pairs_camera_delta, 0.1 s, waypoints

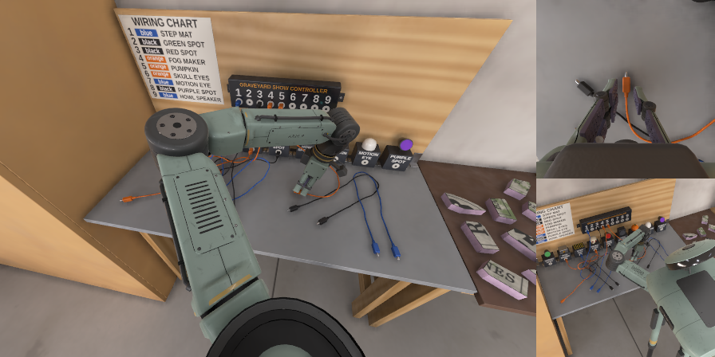R 115 24 685, -24 61 76, 38 -66 65, 26. Base. Head 11 46. Camera 548, 0 -70 -71

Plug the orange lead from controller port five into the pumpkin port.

position x=+1 y=+10 z=+10 rotation rx=+0.1 ry=+0.4 rz=+0.0 | base forward=+0 left=+1 turn_left=+0.0 | head pan=-0.6 tilt=+0.3
